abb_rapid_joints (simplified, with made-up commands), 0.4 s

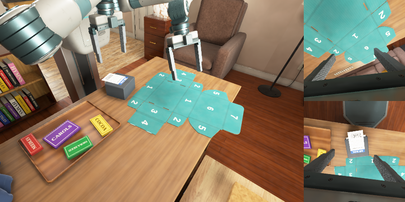R joints 98 35 -70 140 114 -101 117, 363 -142 217, 0 0 -100, 16 99 0, 128. L joints 103 18 -99 97 81 -70 49, 686 -22 160, 37 -17 -91, 53 85 6, 128. Torso joints 565. Base. Camera 839 -640 522, -36 67 -66, 87 49 2
T_ROB_R: MoveAbsJ [98.1,35.5,-69.5,140.1,113.6,-100.5,117.1], v10, fine, tool0;
T_ROB_R: g_MoveTo 128.0;
T_ROB_L: MoveAbsJ [102.9,18.1,-98.9,96.7,81.1,-69.6,48.9], v10, fine, tool0;
T_ROB_L: g_MoveTo 128.0;
Set_torso [564.6];
Set_base [0.0,0.0,0.0];

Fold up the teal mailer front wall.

T_ROB_R: MoveAbsJ [98.1,35.5,-69.5,140.2,113.5,-100.5,117.2], v10, fine, tool0;
T_ROB_L: MoveAbsJ [101.2,18.7,-96.8,92.8,91.2,-81.1,64.7], v150, fine, tool0;
